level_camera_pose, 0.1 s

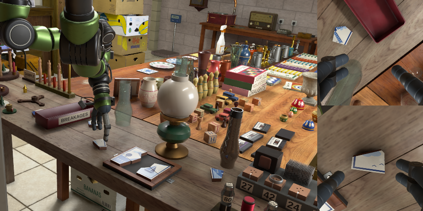R -165 541 1144, 0 100 1, -47 -1 88, 78, tips 0 -48 145, 12 47 147, -12 47 147. L -206 427 1415, 0 100 0, -9 0 100, 66, tips 0 42 145, 12 -41 147, -12 -41 147. Base. Camera 1380, 3 34 94, 100 -9 0
R459635536500600501453499588078t500500500i500500500m500500500 L449607604500600500491500600066t500500500i500500500m500500500 B500500500

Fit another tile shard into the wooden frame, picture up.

R459642535500600500453500588079 Lm500499500
